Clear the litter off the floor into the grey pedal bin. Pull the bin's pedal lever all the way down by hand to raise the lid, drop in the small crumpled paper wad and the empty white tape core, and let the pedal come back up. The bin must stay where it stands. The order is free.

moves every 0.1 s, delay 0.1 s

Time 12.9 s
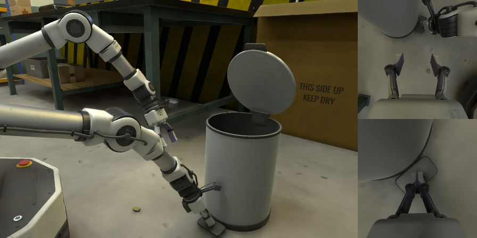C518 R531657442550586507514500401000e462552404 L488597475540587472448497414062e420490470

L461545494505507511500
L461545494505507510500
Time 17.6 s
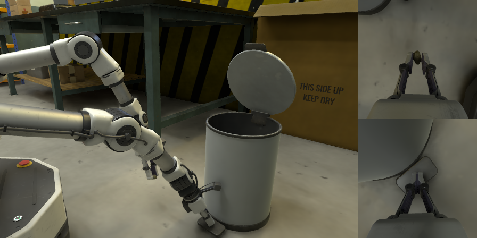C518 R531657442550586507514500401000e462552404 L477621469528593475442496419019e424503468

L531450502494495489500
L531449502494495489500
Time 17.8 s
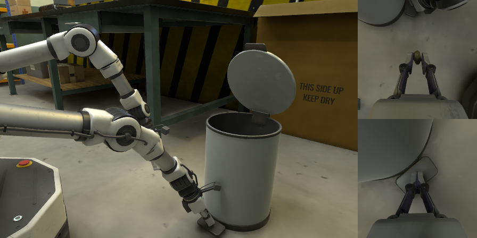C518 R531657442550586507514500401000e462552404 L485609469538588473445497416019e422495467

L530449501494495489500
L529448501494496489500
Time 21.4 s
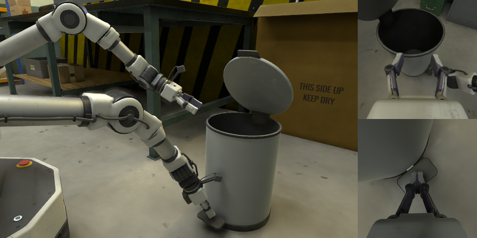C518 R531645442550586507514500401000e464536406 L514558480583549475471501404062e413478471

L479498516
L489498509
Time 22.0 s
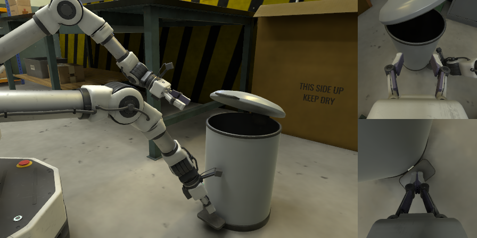C518 R531643442550586507514500401000e464535406 L507557485583549474470500405062e411475475

hold
hold
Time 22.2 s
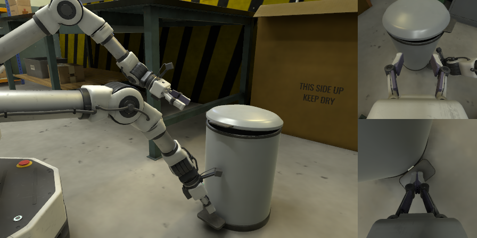C518 R531643442550586507514500401000e464535406 L507557485583549474470500405062e411475475

L500498500
hold
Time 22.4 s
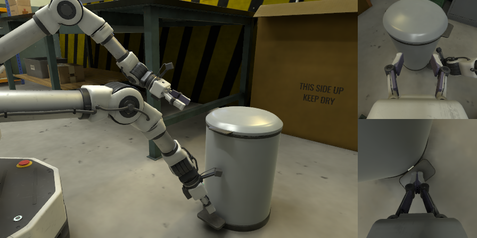C518 R531643442550586507514500401000e464535406 L507557485583550474470500405062e411475475

hold
hold
R494491494500500500540
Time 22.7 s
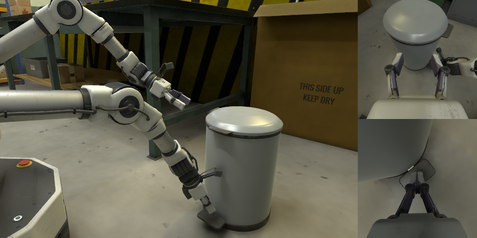C518 R531643442550586507514500401000e464535406 L507557485583550474470500405062e410474475

R489482489500500500540
R484474486500500500540
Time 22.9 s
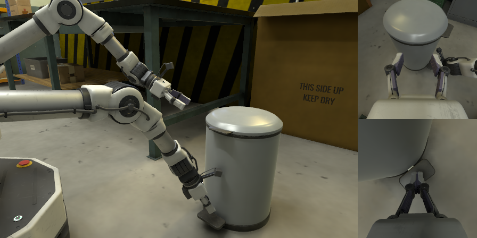C518 R530642441550587506514500401000e464533407 L507557485583550474470500405062e410474475

R482473484500500500540
R482473483500500500517
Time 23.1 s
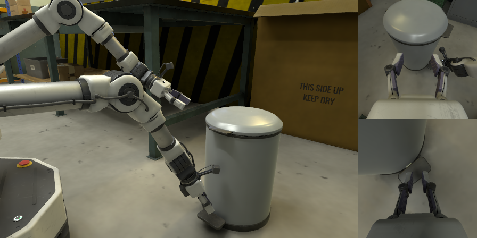C518 R527637439550586507514500401033e464526407 L507557485583549474470500405062e410474475

R483475484
R486479486
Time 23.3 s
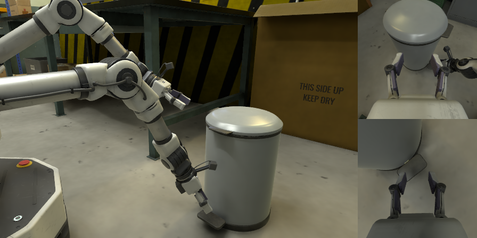C518 R523631435550586507514500401050e463514408 L507557485583549474470500405062e411475475

R488484488
R492490492
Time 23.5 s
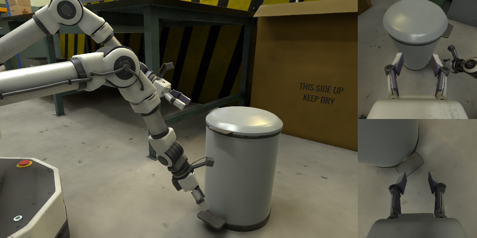C518 R522627433550586507514500401050e462512408 L507557485583549474470500405062e411475475

hold
hold
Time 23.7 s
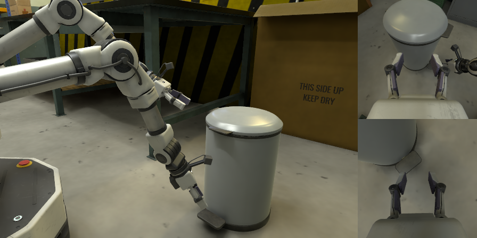C518 R520625431550586507514500401050e462508408 L507557485583549474470500405062e410475475

hold
hold
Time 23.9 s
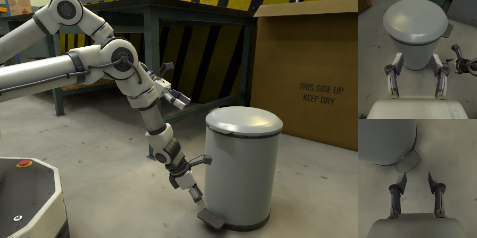C518 R520625431550586507514500401050e462508408 L507557485583550474470500405062e411475475

hold
hold
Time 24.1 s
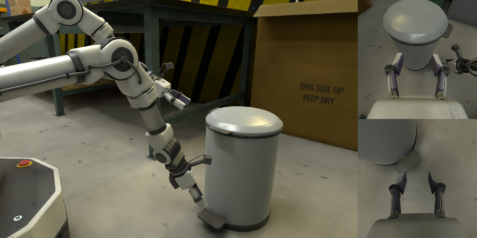C518 R520625431550586507514500401050e462508408 L507557485583550474470500405062e410475475

hold
hold
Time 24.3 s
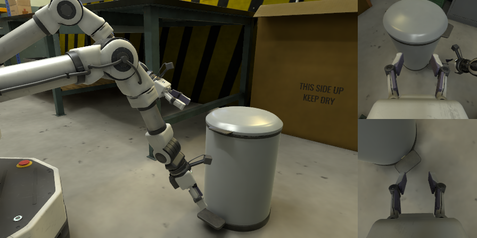C518 R520625431550586507514500401050e462508408 L507557485583550474470500405062e410474475

hold
hold
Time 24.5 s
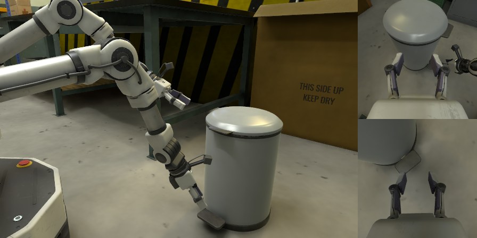C518 R520625431550586507514500401050e462508408 L507557485583550474470500405062e410474475

hold
hold
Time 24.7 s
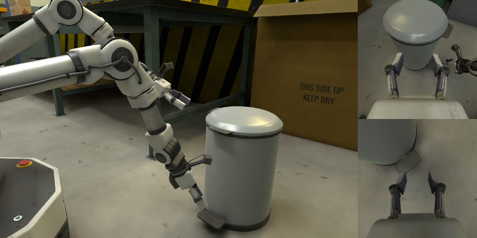C518 R520625431550586507514500401050e462508408 L507557485583550474470500405062e410474475

done
